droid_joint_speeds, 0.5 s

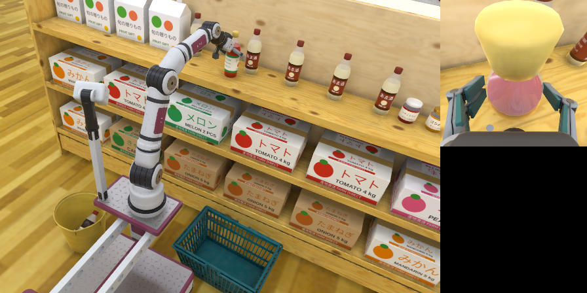R joints -10 16 -17 64 -6 52 13, 1026 -67 1112, 74 -21 -64, -27 -96 1, 102. Torso joints 101. Camera -493 -658 1821, 73 29 -62, 44 -89 10

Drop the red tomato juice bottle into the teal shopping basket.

[0.00, 0.00, 0.00, 0.00, 0.00, 0.00, 0.00, 0.49, 0.000]
